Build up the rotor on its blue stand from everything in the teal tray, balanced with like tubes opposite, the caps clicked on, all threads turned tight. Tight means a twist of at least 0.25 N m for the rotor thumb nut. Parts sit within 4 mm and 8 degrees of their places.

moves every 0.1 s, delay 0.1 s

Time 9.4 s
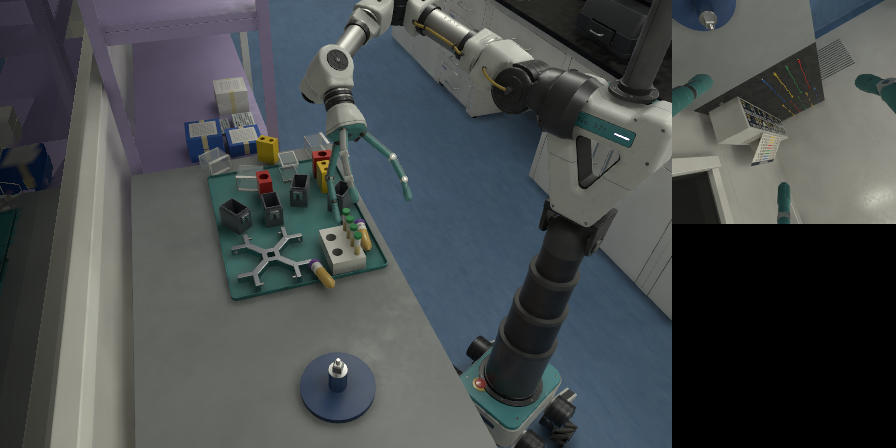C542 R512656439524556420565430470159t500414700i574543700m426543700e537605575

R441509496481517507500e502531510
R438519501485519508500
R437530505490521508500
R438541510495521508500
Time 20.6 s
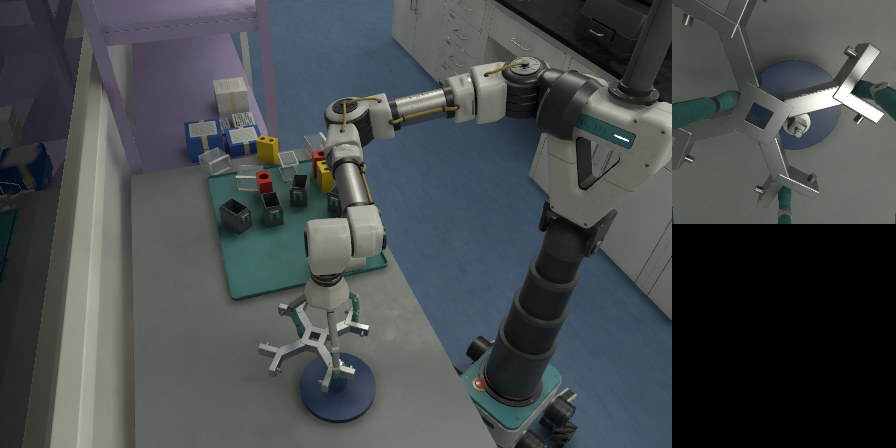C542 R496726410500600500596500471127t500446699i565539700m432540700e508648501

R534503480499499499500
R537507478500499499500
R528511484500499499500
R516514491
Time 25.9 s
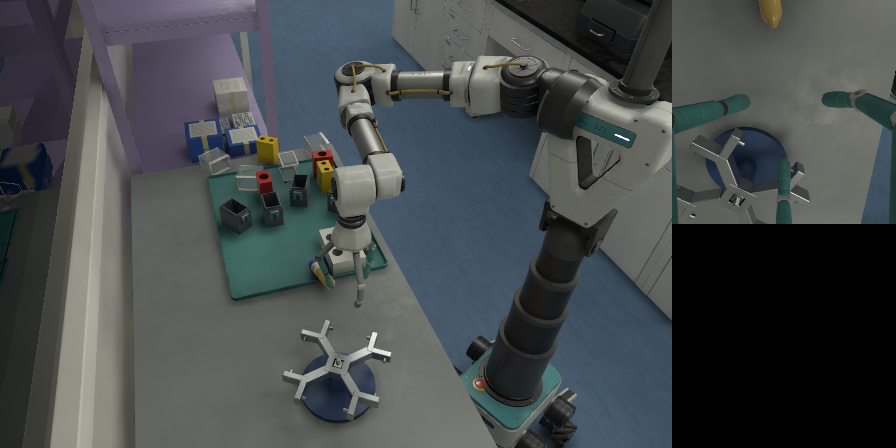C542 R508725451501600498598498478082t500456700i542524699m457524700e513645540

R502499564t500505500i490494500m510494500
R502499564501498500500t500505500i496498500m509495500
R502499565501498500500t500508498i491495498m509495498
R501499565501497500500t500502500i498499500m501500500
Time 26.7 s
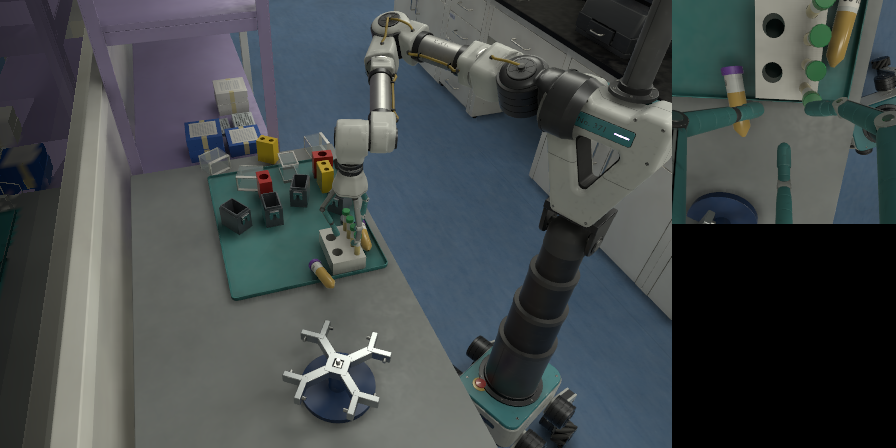C542 R508726496501600499599499484049t500469699i527516699m474515699e536628578

R501499564500498500500
R502500565500497500500
R502499565
R502499564501498501500
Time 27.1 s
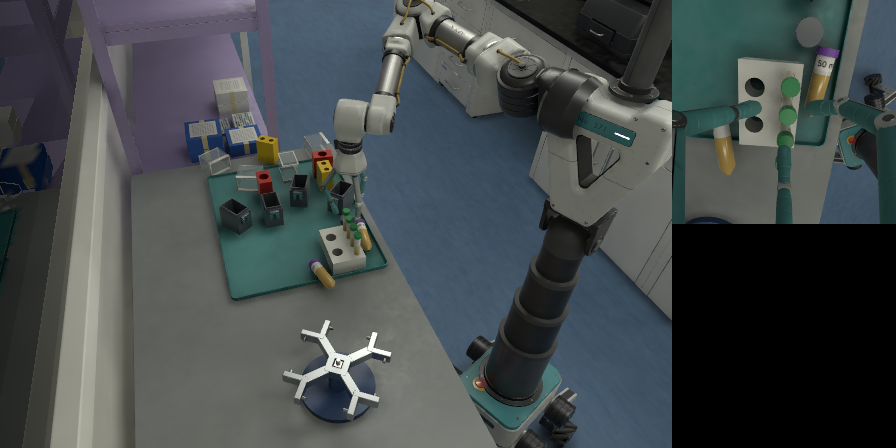C542 R508726519501600499599499487053t500467700i528516699m472517699e552619590

R501499558501498501500
R501499547e529487510
R501499533
R501499517500499500500
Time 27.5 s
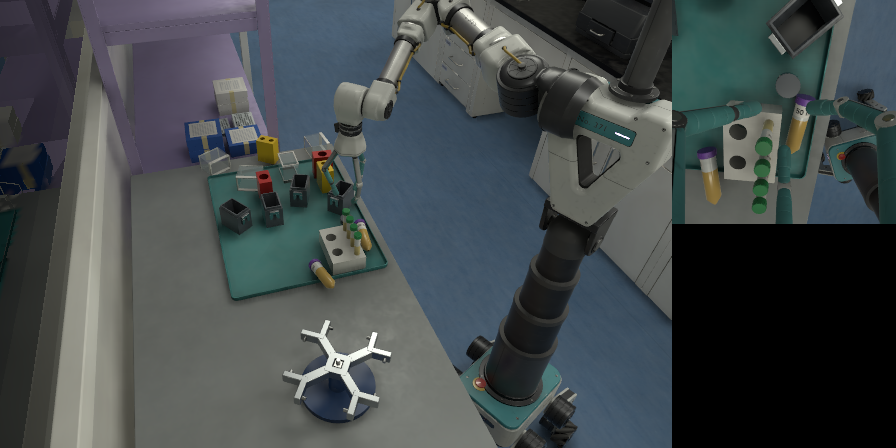C542 R508726539500600500599500489053t500467700i528516699m472517699e566611596

hold
hold
R501499499
hold
hold
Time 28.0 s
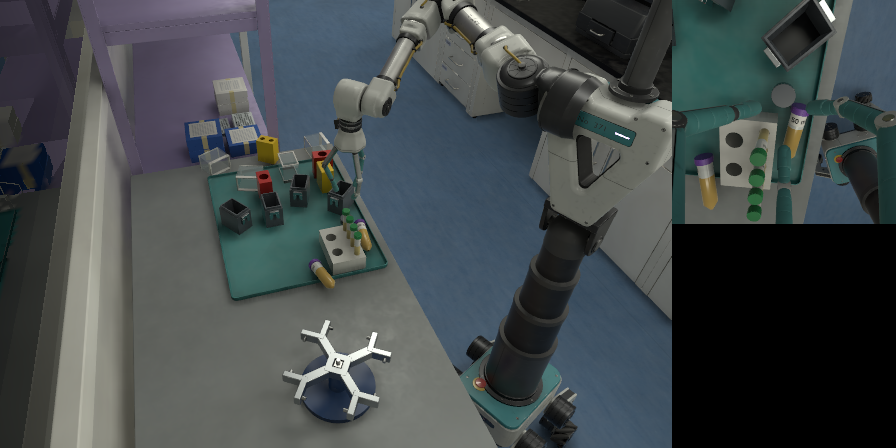C542 R508726542500600499599500490053t500467700i528516699m472517699e569610597

hold
R500499498
hold
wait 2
R501512500
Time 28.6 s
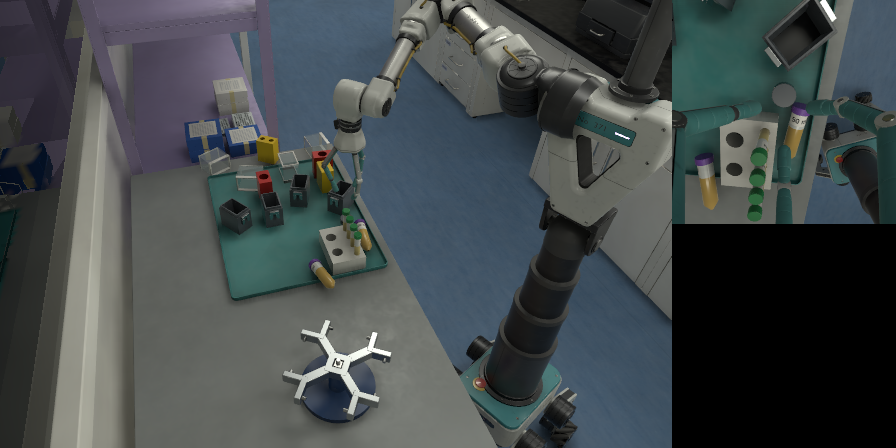C542 R508726541500600500600500490053t500467700i528516699m472517699e569611597

R501526500
R501540500501500500500
R500546500e476515492
R500548500e475517491
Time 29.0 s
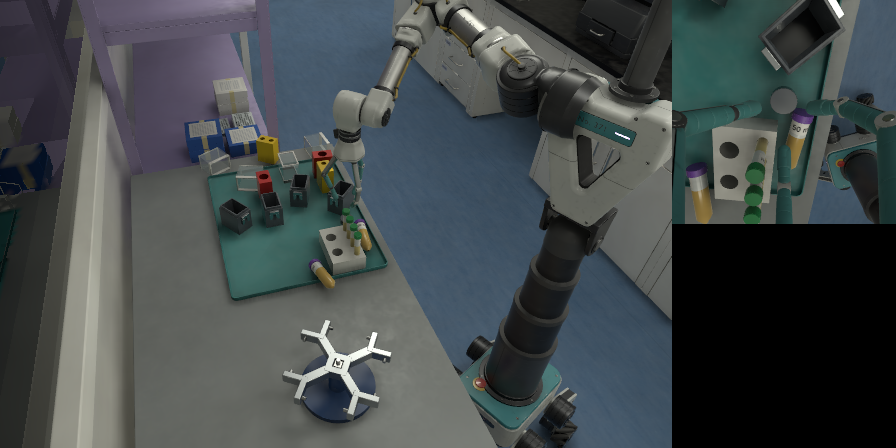C542 R507735541500600500600500490053t500467700i528516699m472517699e565612595

R500547500e475518490
R501541500e477515490
R501532500e481513491
R501519500
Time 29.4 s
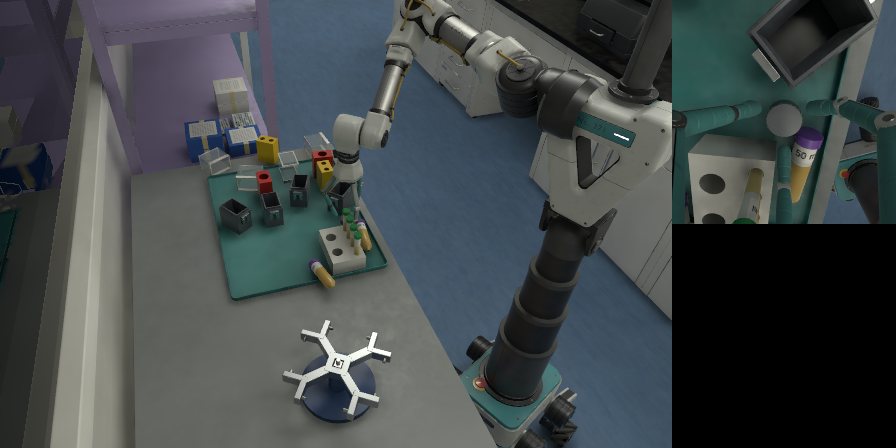C542 R507752542500600500599500490053t500467700i528516699m472517699e556618592

R501508500
hold
Rt500503500i498499500m502498500
Rt500505500i496498500m504497500
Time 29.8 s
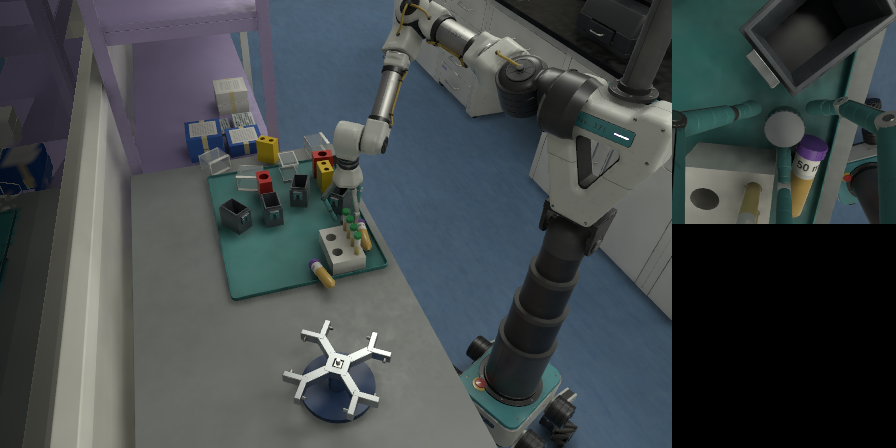C542 R507755542500600500600500490053t500467700i528516699m472517699e554619591

Rt500505500i496498500
Rt500505500i496498500m504498500
Rt500505500i496498500m504498500
Rt500505500i496498500m504498500
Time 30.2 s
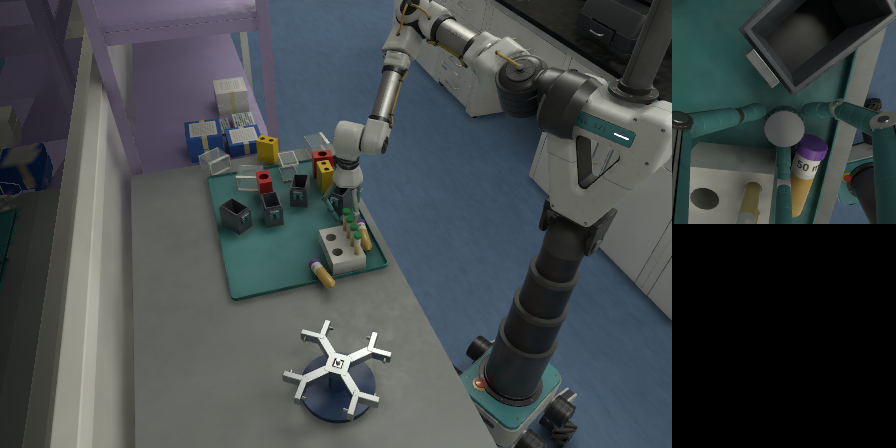C542 R507755542500600500600500490041t500474700i524514699m476514699e554619591

Rt500505500i496498500m504498500
Rt500501500i496498500m500501500
Rt500507498i492495498m509495497
Rt500514495i483490494m518489493
R502497499m519489494
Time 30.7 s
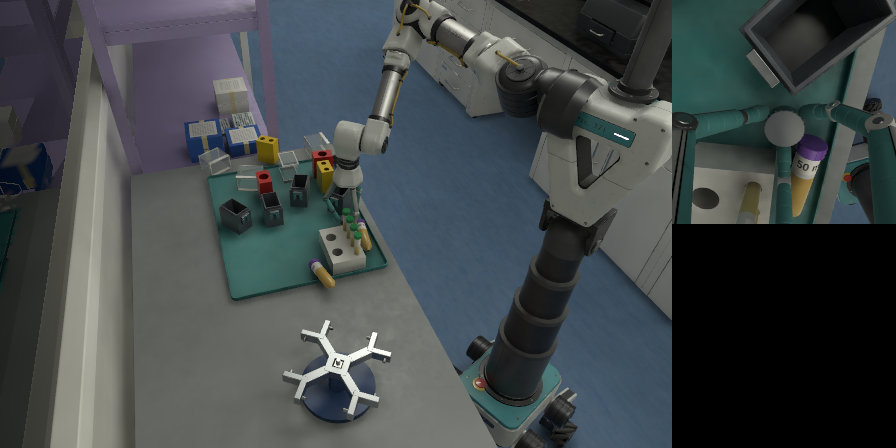C542 R507755542500600500599500490036t500477699i521512700m478513699e554619591

R501484499
R501467499
R501449500i483490494m517488494
R502439499t500513497i482490494m518487494e530484512
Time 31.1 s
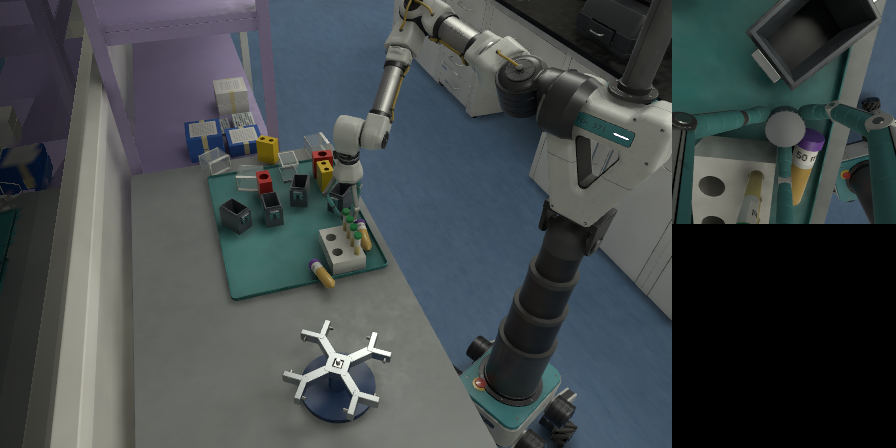C542 R507749542500600500599500490034t500478699i520512699m479513699e556618592

R501435493t500515496i480488493m521486493e528487511
R501438484500498499500t500517495i477487491m523485491e519493507
R500454467500493499500t500518494i476487491m525485491e498501499
R498471450500488499500m524485491e477511492
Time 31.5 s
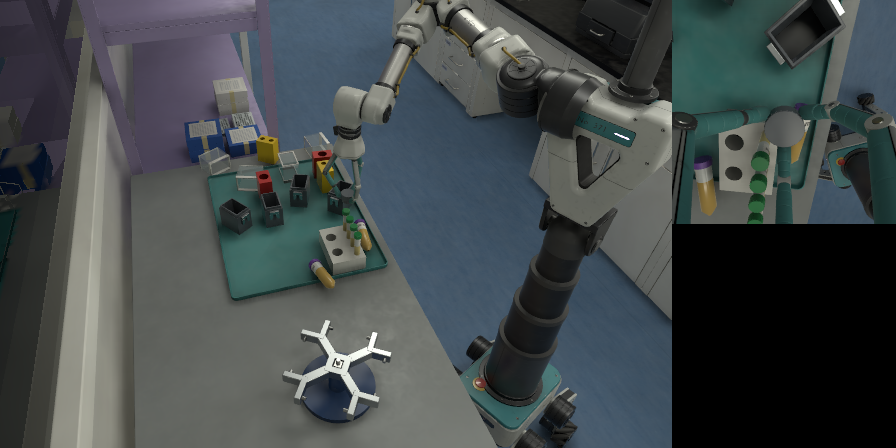C542 R507727539499600500600501491034t500478699i520512699m479512699e566612596

R497487437500485499500i477487491e460519484
R497495433501485500500e452525478
R498499432500485500500
R498499432500486500500
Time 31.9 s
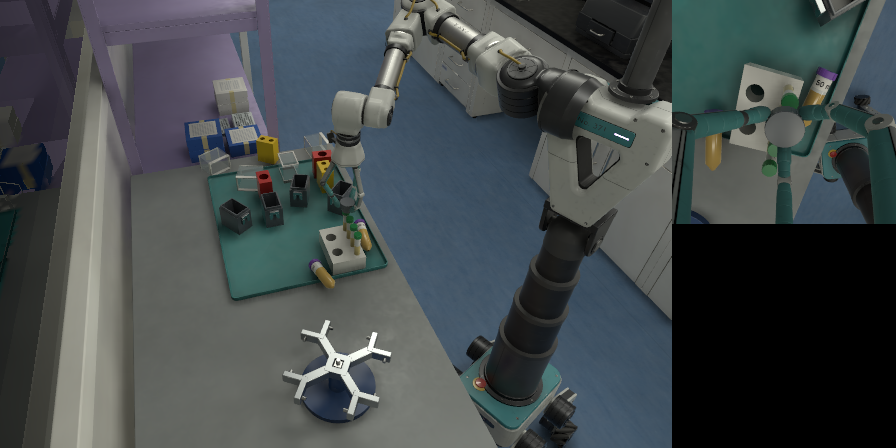C542 R506723518500600501600500508034t500478698i520512699m479513699e555617591

R498500432499486500500
R498500432500485500500
R498500432500485500500
R498499432500485500500
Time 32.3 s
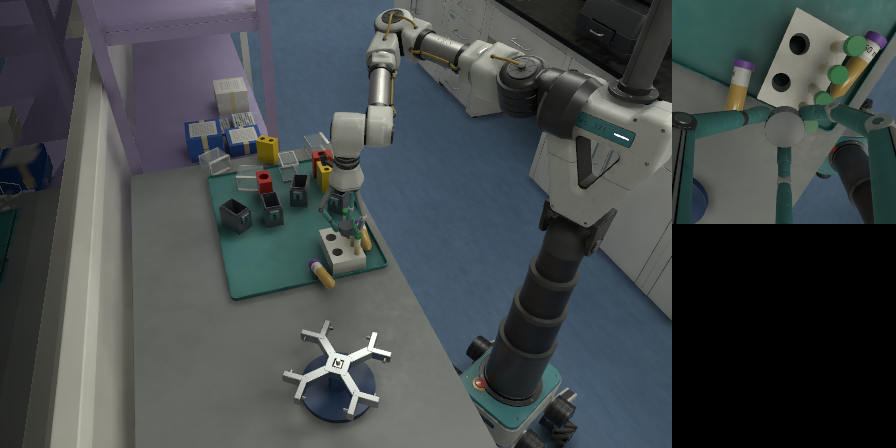C542 R505723495500600501597500526034t500478698i520512699m479513699e538627580

R498500432499485500500
R499500433499485501500
R499501433499486501500e467521445
R499500433499486501500
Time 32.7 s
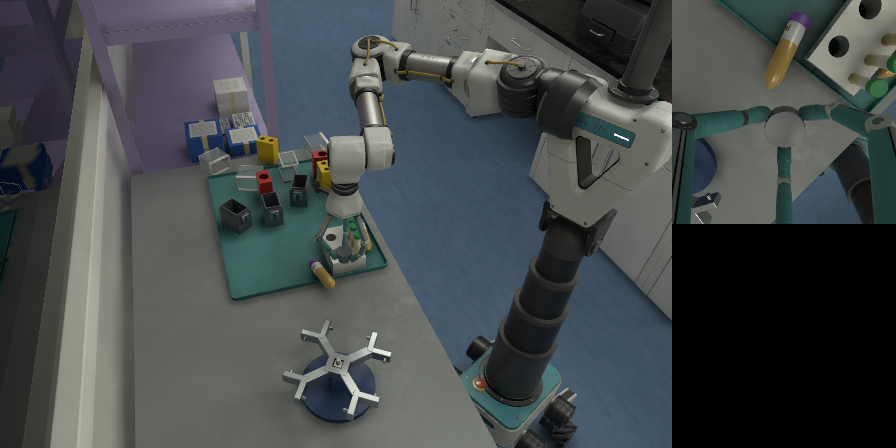C542 R504724471500600500590500543034t500478698i520512699m479513699e523637562

R498500433500485501500
R498500433500485500500
R499501433500485500500
R499500432499486500500
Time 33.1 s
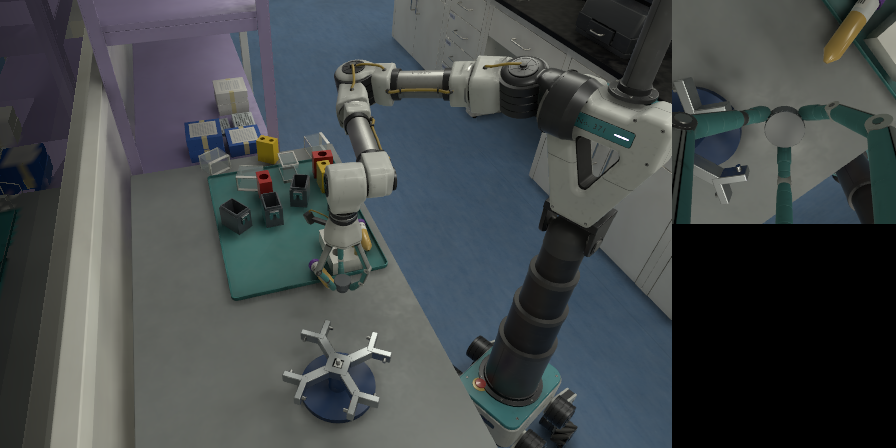C542 R503724448500600501581499558034t500478698i520512699m479513699e513644541

R499500433499485501500
R499500433499485501500
R498500434499485501500
R498500436499486501500
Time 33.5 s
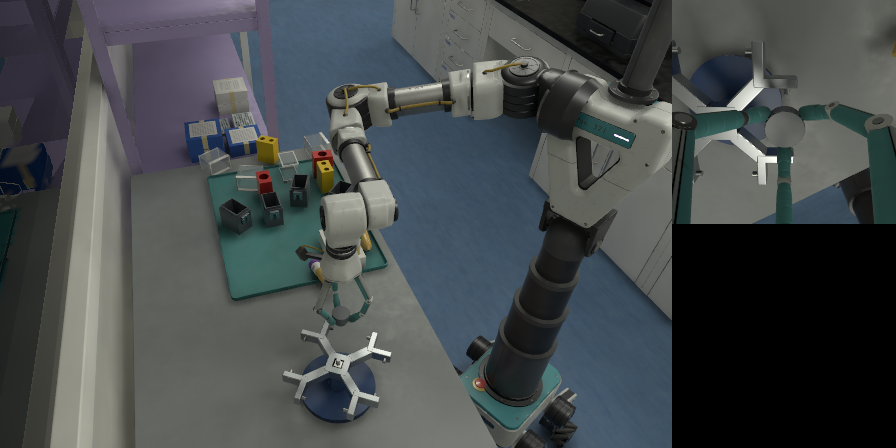C542 R502725424500600500570500572034t500478698i520512699m479513699e508649518

R499500446499488501500
R500499459500491501500
R501498476
hold
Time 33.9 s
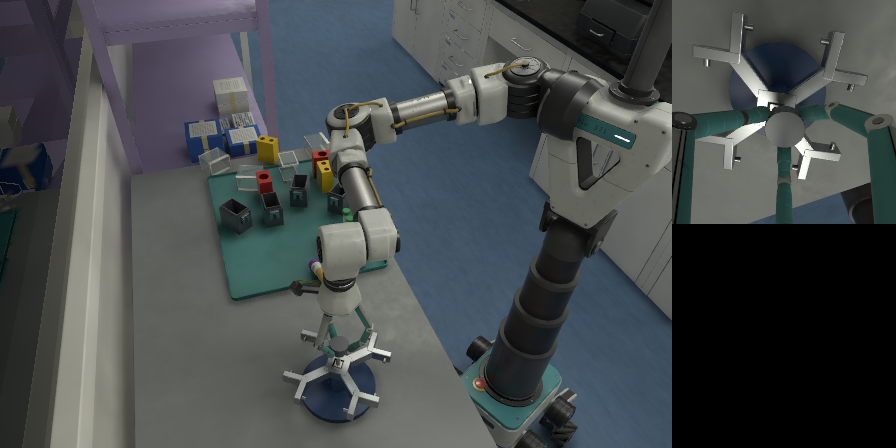C542 R501725406500600501559499581033t500478698i520512699m479513699e509650499

R501499498
hold
Rt500517495i476486490m525484490
hold
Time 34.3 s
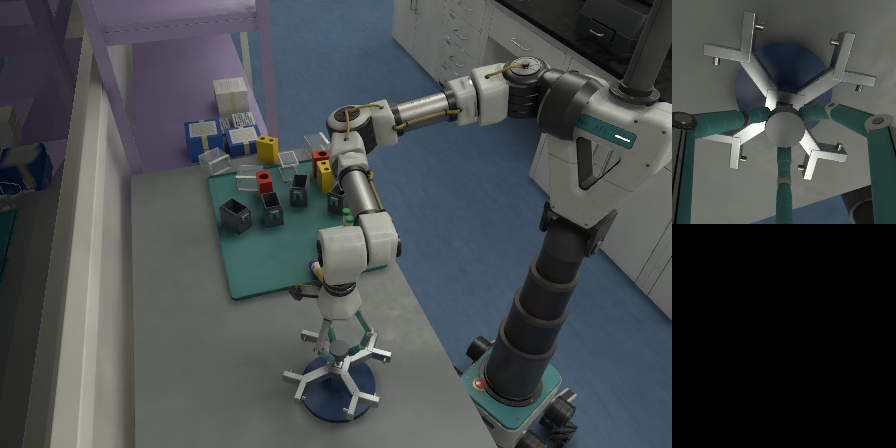C542 R501725404500600500559500581033t500478698i520512699m479513699e509650496

hold
R502498501
hold
hold
hold
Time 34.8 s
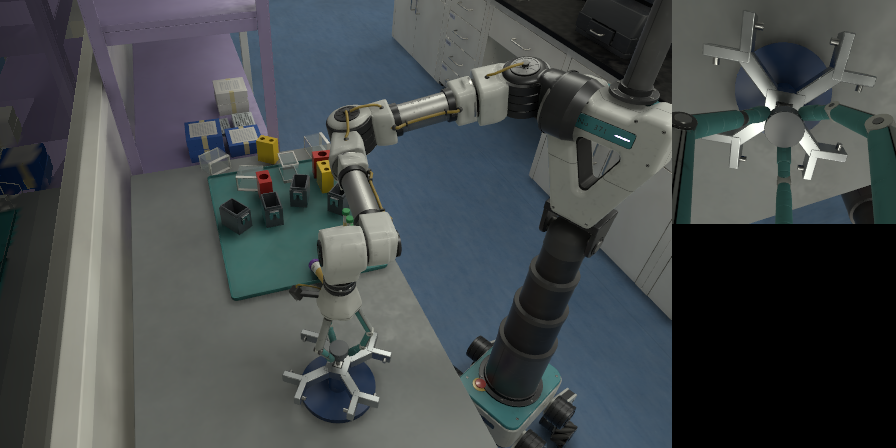C542 R501725405500600500559500581033t500478699i519512699m478512699e509650496

R501502499500500499500
R500506499499500498500
R500506499
hold
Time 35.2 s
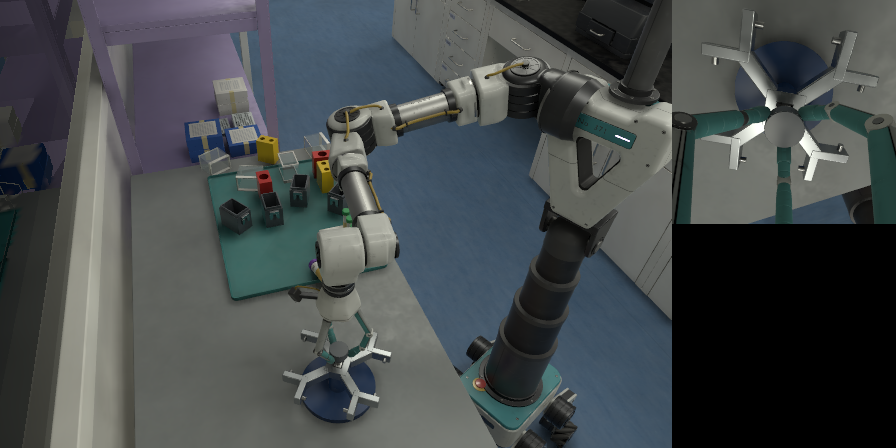C542 R501727404501600500559500581033t500478699i519512699m478512699e509651496

hold
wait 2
R501500499
R501502499
R502504499e500499499
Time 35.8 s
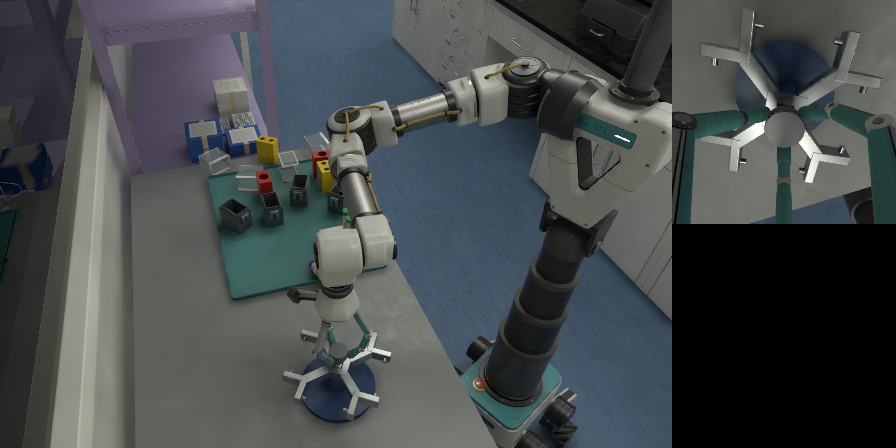C542 R501728404502600499559500581033t500478699i519512699m478512699e509651496

R502505500
R502505500
R501505500
R501505500
